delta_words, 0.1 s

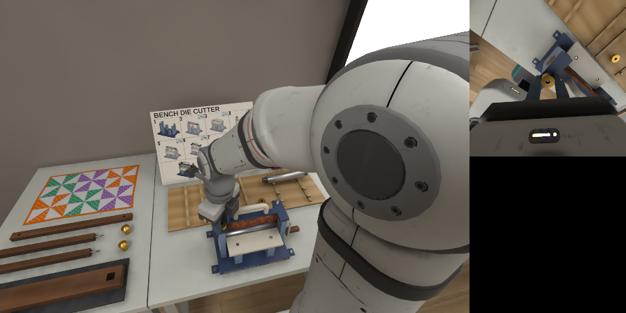R -36 528 359, 0 100 0, 52 0 85, 26. Base. Camera 1500, 0 63 77, 100 0 0

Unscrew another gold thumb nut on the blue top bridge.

R down 1 ccw 7 close 26
